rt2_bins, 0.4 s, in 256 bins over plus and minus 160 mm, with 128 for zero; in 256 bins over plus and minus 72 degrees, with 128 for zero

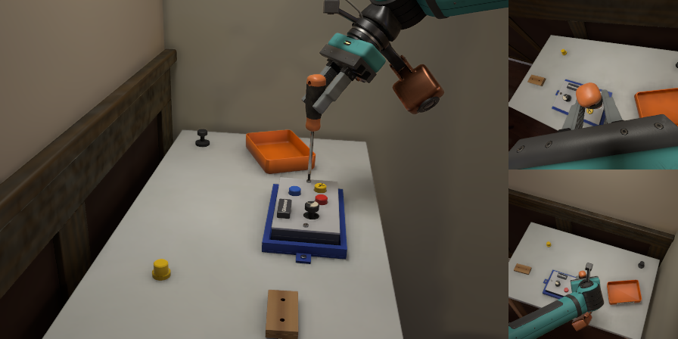R 740 -120 189, 46 49 -74, 71 -70 -2, 30. Camera 498 746 470, 34 -84 -42, -92 -39 3

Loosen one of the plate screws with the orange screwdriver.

0 128 128 128 128 127 144 255
